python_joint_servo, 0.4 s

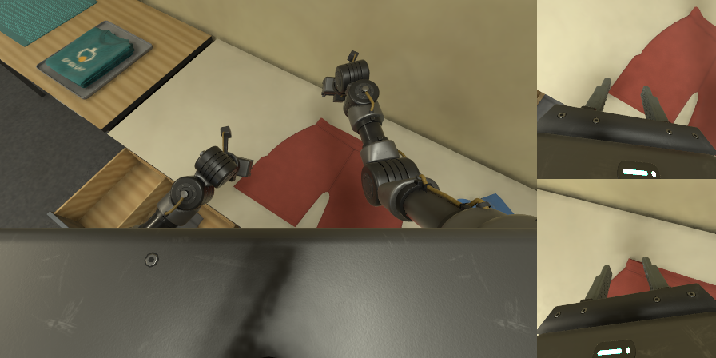R joints 36 3 -11 64 -3 -68 17, 731 -236 360, 53 -4 -85, -8 -100 0, 54. L joints 8 15 -43 117 1 -85 31, 453 89 354, 51 -13 -85, -25 -97 0, 54. Torso joints 945. Base. Head 0 66. Camera 109 0 996, 41 0 -91, 0 -100 0
right.servo_j([0.621, 0.047, -0.183, 1.120, -0.051, -1.184, 0.296])
right.gripper.move(0.054)
left.servo_j([0.137, 0.259, -0.749, 2.038, 0.012, -1.475, 0.547])
left.gripper.move(0.054)
torso.move(0.945)
base.move(0.000, 0.000, 0.000)
head.move(0.000, 1.151)

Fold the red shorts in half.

right.servo_j([0.622, 0.050, -0.186, 1.120, -0.060, -1.184, 0.307])
left.servo_j([0.130, 0.249, -0.711, 2.039, -0.082, -1.477, 0.603])
torso.move(0.924)
base.move(0.000, 0.000, -0.001)
head.move(0.001, 1.150)
